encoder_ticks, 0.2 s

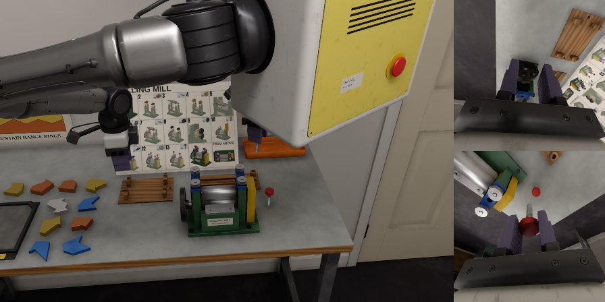R joints 56 30 -100 132 50 -91 -100, 259 -74 255, 0 0 -100, 42 -91 0, 26. L joints 74 58 -112 122 63 -66 -47, 371 272 249, 0 0 -100, 88 -47 0, 31. Torso joints 702. Base. Camera -422 521 830, 66 -48 -57, -59 -81 -1
2682,2390,909,3550,2616,1015,908,26,2892,2713,779,3432,2760,1302,1508,31,702,0,0,2048

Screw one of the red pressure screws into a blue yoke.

2715,2320,867,3532,2637,1025,762,1,2892,2714,779,3432,2760,1302,1508,31,702,0,0,2048
